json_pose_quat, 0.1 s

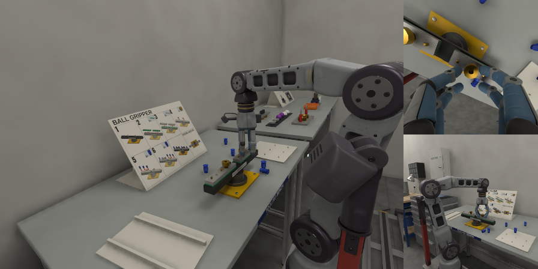R 584 -94 112, 0 0 -100, 52 -86 0, 30, tips 19 -23 146, 18 23 146, -18 23 147, -18 -23 147. Base. Camera 254 590 424, 59 -75 -30, -80 -60 -8
{"arm": {"position": [0.584, -0.094, 0.112], "rotation": [0.000, 0.963, 0.268, -0.001], "gripper": 0.030, "thumb": [0.019, -0.023, 0.146], "index": [0.018, 0.023, 0.146], "middle": [-0.018, 0.023, 0.147], "ring": [-0.018, -0.023, 0.147]}, "base": [0.000, 0.000, 0.000]}

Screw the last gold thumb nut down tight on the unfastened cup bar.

{"arm": {"position": [0.585, -0.096, 0.112], "rotation": [0.000, 0.947, 0.322, -0.001], "thumb": [0.018, -0.023, 0.146]}}
